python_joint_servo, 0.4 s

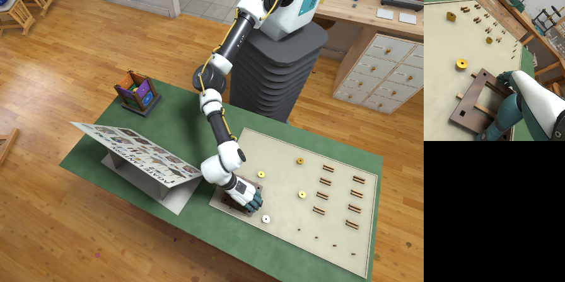R joints 14 57 69 84 -65 -54, 434 -564 25, 0 0 -100, 87 49 0, 96, tips 16 -23 117, 21 113 121, 4 112 122, -13 112 120, -28 103 103. Torso joints 352. Base. Camera 542 -745 823, -41 24 -88, 57 82 -4
arm.servo_j([0.238, 0.991, 1.203, 1.462, -1.143, -0.937])
arm.gripper.move(0.096)
arm.move_thumb(0.016, -0.023, 0.117)
arm.move_index(0.021, 0.113, 0.121)
arm.move_middle(0.004, 0.112, 0.122)
arm.move_ring(-0.013, 0.112, 0.120)
arm.move_little(-0.028, 0.103, 0.103)
torso.move(0.352)
base.move(0.000, 0.000, 0.000)

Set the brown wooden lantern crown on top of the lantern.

arm.servo_j([0.212, 1.038, 1.259, 1.493, -1.144, -0.889])
arm.move_thumb(0.014, -0.012, 0.121)
arm.move_index(0.021, 0.104, 0.124)
arm.move_middle(0.004, 0.108, 0.123)
arm.move_ring(-0.012, 0.108, 0.120)
arm.move_little(-0.028, 0.104, 0.102)
